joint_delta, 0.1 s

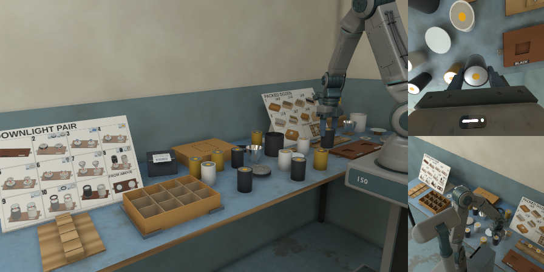R joints 67 18 -43 133 22 36 -30, -36 -337 134, 0 0 -100, -99 12 0, 54. Torso joints 519. Base. Camera 1063 369 469, -52 -81 -27, -83 55 -3

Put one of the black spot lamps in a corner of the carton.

R377431457498412549652490 B500500500
